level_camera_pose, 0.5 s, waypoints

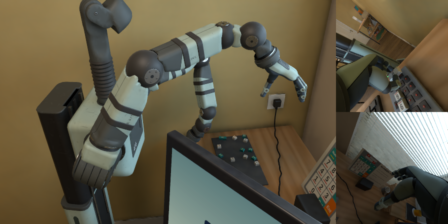R 291 501 801, 0 100 0, 99 0 -16, 81, tips 13 -10 103, 18 89 104, 3 90 105, -11 90 102. L 8 1025 1151, 1 100 1, 100 -1 9, 7, tips 15 -25 91, 15 -51 92, 5 -38 53, -9 -36 47. Base. Camera 1065, -3 56 83, 100 6 0
R573625450500600500599500484081t500500500i500500500m500500500r500500500 L502756538501600501600499509007t500500500i500500500m500500500r500500500 B500500500

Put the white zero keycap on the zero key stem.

L502760538501600500599499511000t500493497i501506497
